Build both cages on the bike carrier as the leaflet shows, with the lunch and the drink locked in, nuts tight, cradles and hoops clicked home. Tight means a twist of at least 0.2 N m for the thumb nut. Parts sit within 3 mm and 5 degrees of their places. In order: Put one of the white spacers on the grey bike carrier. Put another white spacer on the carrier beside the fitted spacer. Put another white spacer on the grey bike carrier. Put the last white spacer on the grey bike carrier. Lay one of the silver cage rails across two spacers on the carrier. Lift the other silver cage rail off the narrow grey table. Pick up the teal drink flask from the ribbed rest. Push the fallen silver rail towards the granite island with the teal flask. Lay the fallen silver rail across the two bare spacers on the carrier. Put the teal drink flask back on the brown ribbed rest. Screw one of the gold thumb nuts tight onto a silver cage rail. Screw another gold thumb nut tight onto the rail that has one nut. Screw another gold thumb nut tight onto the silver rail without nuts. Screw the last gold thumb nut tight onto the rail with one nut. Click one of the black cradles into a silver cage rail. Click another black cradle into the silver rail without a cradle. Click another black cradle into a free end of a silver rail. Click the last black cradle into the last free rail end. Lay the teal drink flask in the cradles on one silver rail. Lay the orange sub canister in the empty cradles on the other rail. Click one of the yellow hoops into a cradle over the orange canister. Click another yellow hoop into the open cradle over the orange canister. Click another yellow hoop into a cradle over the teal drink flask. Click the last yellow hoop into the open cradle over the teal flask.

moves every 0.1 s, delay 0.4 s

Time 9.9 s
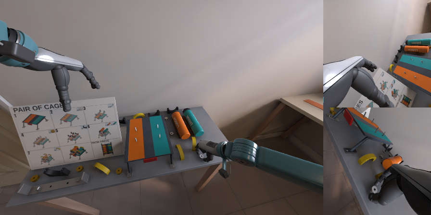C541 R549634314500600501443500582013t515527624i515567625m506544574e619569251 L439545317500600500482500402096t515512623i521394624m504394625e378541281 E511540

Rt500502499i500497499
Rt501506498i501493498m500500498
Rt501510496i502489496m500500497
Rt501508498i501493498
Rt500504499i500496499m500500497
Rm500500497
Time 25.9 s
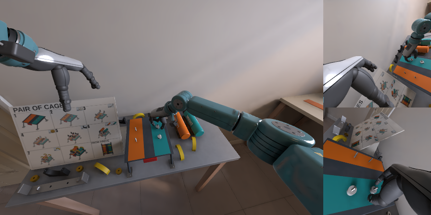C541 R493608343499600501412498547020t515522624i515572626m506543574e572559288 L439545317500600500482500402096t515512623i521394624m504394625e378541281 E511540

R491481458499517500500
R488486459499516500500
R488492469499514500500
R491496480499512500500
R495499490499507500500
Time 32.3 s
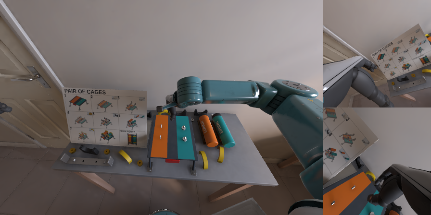C543 R513592340500600500487500599021t515522625i515572626m506543574e590549311 L406544282501600500527500404096t515512623i521394624m504394625e367540223 E485543

R543513523500519500500
R543513523500519499500
R543514522500518499500
R543515522501519500500e509501493
R543516522501519500500e507500494
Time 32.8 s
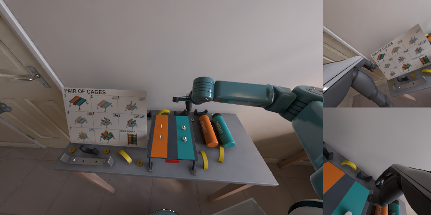C543 R537599353499600500522501597021t515522625i515572626m506543574e601550305 L406544282501600500527500404096t515512623i521394624m504394625e367540223 E485543

R543516521500519499500
R543517520500518500500
R543519520501518500500
R543521520501519499500
R542525518500519499500
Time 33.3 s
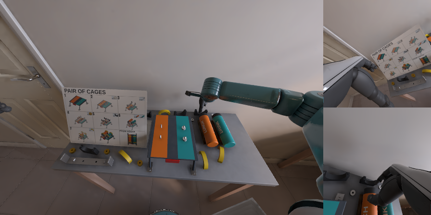C543 R560607365500600500555500584021t515522625i515572626m506543574e606551301 L406544282501600500527500404096t515512623i521394624m504394625e367540223 E485543

R538528515500517500500
R526528510500512500500e493508504
R514524505501507500500
R505514502501503500500
hold
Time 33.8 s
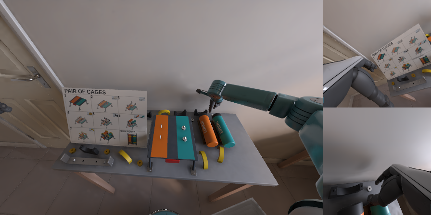C543 R582620375500600499579501561021t515522625i515572626m506543574e604556301 L406544282500600500527500404096t515512623i521394624m504394625e367540223 E485543

hold
hold
R500508501
R500516501500500499500t500503500i500497500
R500517501t500504499i500495499
R500513501t500503500i500497500
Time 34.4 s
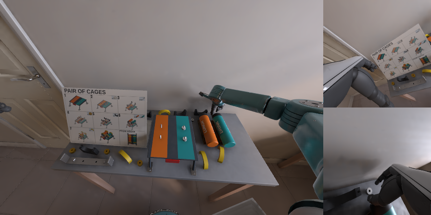C543 R586626376499600500583500555021t515522625i515572626m506543574e602557302 L406544282500600500527500404096t515512623i521394624m504394625e367540223 E485543

R500506500t500503499i500495499
Rt500501500i500501500
Ri500501500
Ri500498500
Rt500503500i500496500
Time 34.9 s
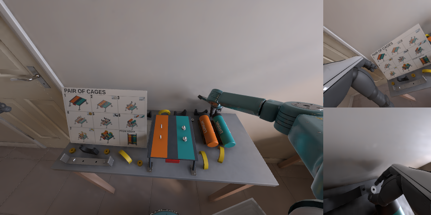C543 R586633377500600500583500555016t515525624i515568625m506543574e600560303 L406544282500600500527500404096t515512623i521394624m504394625e367540223 E485543

Rt500504500i500495500
Ri500495500
Rt499503500i500495500
Rt500503500i501495500
Rt500503500i501495500
